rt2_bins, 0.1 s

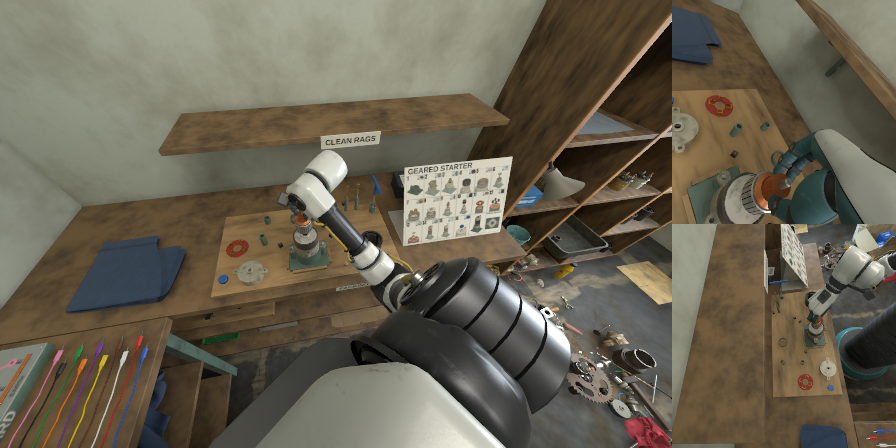R 451 -307 243, 0 -2 -100, 100 -1 0, 19, tips 15 29 124, 23 64 125, 5 62 125, -10 43 56, -22 42 51. Base. Head -44 49. Camera 51 -59 724, 47 -46 -75, -69 -72 0

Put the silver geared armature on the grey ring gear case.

0 128 128 125 128 128 128 243 128 128 128 128 128 128 128 128 128 128 128 128 128 128 128 128 128 128 128 128
